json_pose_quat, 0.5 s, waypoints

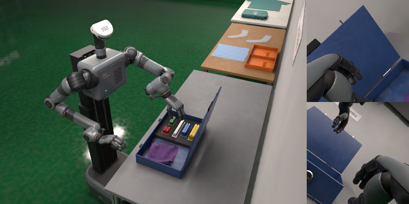R 384 -240 101, 77 14 -63, 62 10 78, 28, tips 17 25 123, 26 69 124, 6 69 124, -13 40 67. L 605 7 272, 12 0 -99, -99 2 -12, 41, tips 17 -18 124, 26 -75 125, 6 -75 124, -13 -40 67. Base. Camera 1210 -1001 1237, -49 64 -59, 81 59 -2
{"right": {"position": [0.384, -0.240, 0.101], "rotation": [0.276, 0.582, 0.690, 0.331], "gripper": 0.028, "thumb": [0.017, 0.025, 0.123], "index": [0.026, 0.069, 0.124], "middle": [0.006, 0.069, 0.124], "ring": [-0.013, 0.040, 0.067]}, "left": {"position": [0.605, 0.007, 0.272], "rotation": [0.046, -0.699, 0.712, -0.042], "gripper": 0.041, "thumb": [0.017, -0.018, 0.124], "index": [0.026, -0.075, 0.125], "middle": [0.006, -0.075, 0.124], "ring": [-0.013, -0.040, 0.067]}, "base": [0.000, 0.000, 0.000]}

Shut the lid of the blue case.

{"right": {"index": [0.025, 0.069, 0.124], "ring": [-0.013, 0.041, 0.066]}, "left": {"position": [0.708, 0.062, 0.414], "rotation": [0.142, -0.739, 0.648, -0.117], "gripper": 0.040, "middle": [0.006, -0.075, 0.125]}}
